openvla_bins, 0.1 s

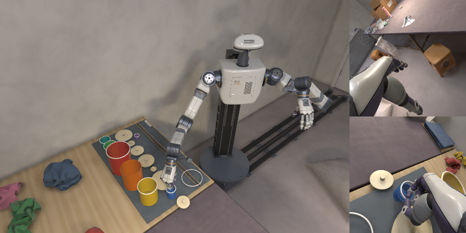R -14 396 1399, 11 73 67, -38 65 -65, 0, tips 18 38 106, 19 51 108, 7 44 64, -10 43 56, -22 42 51. L 716 28 1411, 2 78 62, -4 -62 78, 96, tips 15 12 123, 21 -106 124, 4 -106 125, -13 -107 122, -28 -104 102. Base. Camera 1253, -2 -78 -62

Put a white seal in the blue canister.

128 128 128 128 128 128 0 128 128 128 128 128 128 128 128 128 128 128 128 128 128 128 128 128 128 128 128 128 255 128 128 128 128 128 128 128 128 128 128 128 128 128 128 128 128 128 128
